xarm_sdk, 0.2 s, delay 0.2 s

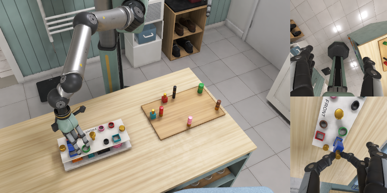R -110 -855 177, 0 -9 -100, 84 -55 5, 9, tips 0 -16 144, 23 78 145, 0 11 145, -23 78 145. L 484 28 315, 0 0 -100, 0 -100 0, 126, tips 0 76 145, 23 -74 147, 0 -74 147, -23 -74 147. Base. Camera 256 -1425 1122, -6 66 -75, 100 10 0
right.set_servo_cartesian([-109.5, -854.6, 177.5, 177.1, 4.2, 56.6])
right.set_gripper_position(63)
right.move_thumb(0.0, -16.1, 143.8)
right.move_index(23.0, 78.1, 145.1)
right.move_middle(0.0, 11.0, 144.9)
right.move_ring(-23.0, 78.4, 145.0)
left.set_servo_cartesian([484.0, 28.2, 315.3, -179.9, 0.1, 0.0])
left.set_gripper_position(850)
left.move_thumb(0.0, 75.7, 144.9)
left.move_index(23.0, -74.1, 146.5)
left.move_middle(0.0, -74.1, 146.5)
left.move_ring(-23.0, -74.1, 146.5)
base.move(0.0, 0.0, 0.0)

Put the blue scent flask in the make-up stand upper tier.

right.set_servo_cartesian([-110.8, -855.3, 160.7, 177.2, 4.7, 56.6])
right.set_gripper_position(0)
right.move_thumb(0.0, -6.4, 140.3)
right.move_index(23.0, 78.0, 145.1)
right.move_middle(0.0, -4.9, 137.9)
right.move_ring(-23.0, 78.9, 145.0)
left.set_servo_cartesian([484.3, 29.1, 315.2, -179.8, 0.1, 0.0])
base.move(0.1, 0.1, 0.0)
